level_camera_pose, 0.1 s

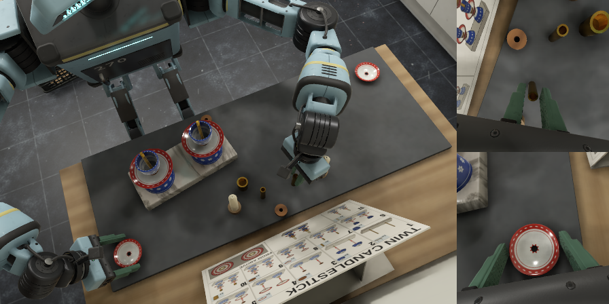R -325 883 160, 54 77 34, 53 0 -85, 77. L 101 850 337, -14 99 -9, -53 0 85, 23. Base. Camera 916, -7 90 44, 100 8 0
R419721290554577534553500415077 L525713334486599491447500585023 B500500500

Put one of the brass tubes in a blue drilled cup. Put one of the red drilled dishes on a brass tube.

R419721290554577534553500415029 L525713334486599491447500585000
